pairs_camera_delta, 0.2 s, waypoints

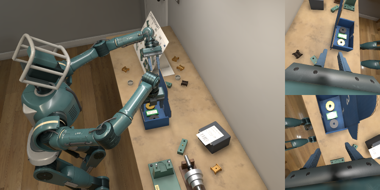R 46 59 1342, 4 59 81, 98 -18 8, 79. L 73 -159 1623, 18 98 7, -98 19 -9, 34. Base. Camera 1203, -7 -72 -69

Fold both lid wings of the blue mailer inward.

R: position x=+26 y=+15 z=-22 rotation rx=+6.6 ry=-1.3 rz=+0.7 | L: position x=+0 y=+0 z=+0 rotation rx=+0.0 ry=-0.1 rz=+0.1 | base forward=+0 left=+0 turn_left=+0.0
